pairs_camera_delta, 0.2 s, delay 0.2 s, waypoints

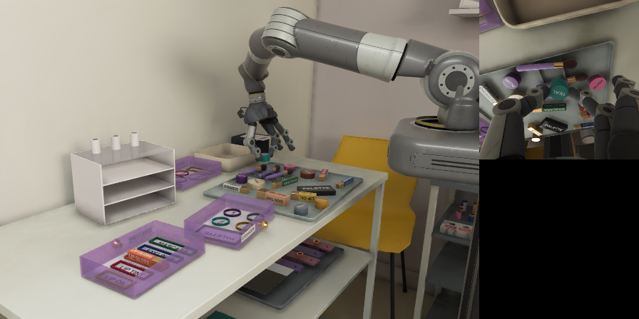R 85 -24 1515, 14 97 18, 76 -22 61, 33, tips 0 -29 175, 30 104 172, 0 27 177, -30 103 172. Base. Camera 460, 1 -96 -26

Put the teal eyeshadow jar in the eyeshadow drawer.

position x=-10 y=+8 z=-33 rotation rx=+0.5 ry=-16.5 rz=-5.7 grip=-15 thumb thumb_x=+0 thumb_y=+8 thumb_z=-2 index index_x=+0 index_y=-6 index_z=+3 middle middle_x=+0 middle_y=-10 middle_z=-3 ring ring_x=+0 ring_y=-7 ring_z=+3 | base forward=+0 left=+0 turn_left=+0.0
